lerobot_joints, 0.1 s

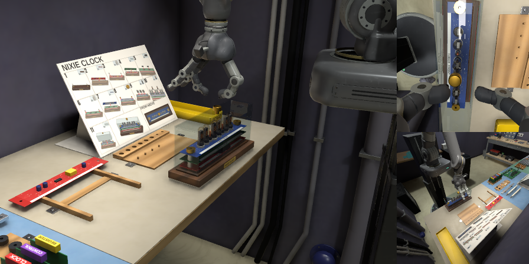R joints -8 17 -12 135 -1 32 -5, 430 -23 207, 0 0 -100, 97 -25 0, 33, tips 0 -30 158, 30 122 159, 0 27 160, -30 122 159. Torso joints 890. Base. Camera 134 1079 541, 27 -89 -36, -95 -30 3
{"j1.pos": -7.6, "j2.pos": 17.4, "j3.pos": -12.0, "j4.pos": 135.3, "j5.pos": -0.5, "j6.pos": 32.3, "j7.pos": -4.5, "grip.pos": 22, "thumb_x.pos": 0.0, "thumb_y.pos": -29.5, "thumb_z.pos": 157.7, "index_x.pos": 30.3, "index_y.pos": 122.3, "index_z.pos": 159.2, "middle_x.pos": 0.0, "middle_y.pos": 26.8, "middle_z.pos": 160.0, "ring_x.pos": -30.3, "ring_y.pos": 122.3, "ring_z.pos": 159.2, "t1.pos": 890.4, "forward.pos": 0.0, "left.pos": 0.0, "turn_left.pos": 0.0}

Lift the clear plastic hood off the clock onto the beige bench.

{"j1.pos": -7.7, "j2.pos": 17.5, "j3.pos": -12.0, "j4.pos": 135.2, "j5.pos": -0.6, "j6.pos": 32.2, "j7.pos": -4.5, "grip.pos": 22, "thumb_x.pos": 0.0, "thumb_y.pos": -29.4, "thumb_z.pos": 157.7, "index_x.pos": 30.3, "index_y.pos": 125.5, "index_z.pos": 156.0, "middle_x.pos": 0.0, "middle_y.pos": 26.8, "middle_z.pos": 159.6, "ring_x.pos": -30.3, "ring_y.pos": 125.5, "ring_z.pos": 156.0, "t1.pos": 890.4, "forward.pos": -0.4, "left.pos": 0.0, "turn_left.pos": 0.1}
